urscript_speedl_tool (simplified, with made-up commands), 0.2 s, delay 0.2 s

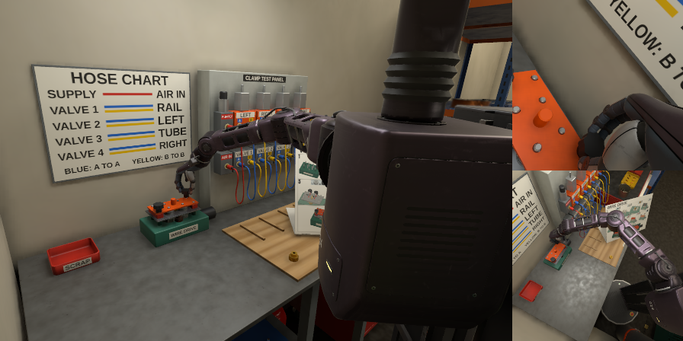R -225 372 923, 0 100 0, -87 0 49, 25, tips 13 20 104, 20 58 105, 5 58 105, -8 35 47, -18 34 43. Base. Camera 497, 1 30 95, 100 -4 0

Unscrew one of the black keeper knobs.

speedl(in_tool([0.000, -0.003, -0.003, 0.02, 0.01, 1.93]), a=5)
rq_move(135)
set_thumb([-0.002, -0.013, 0.001])
set_index([0.001, 0.018, 0.001])
set_middle([0.000, 0.023, 0.001])
set_ring([0.000, 0.000, 0.013])
set_little([-0.001, 0.000, 0.010])
set_base([0.000, 0.000, 0.00])
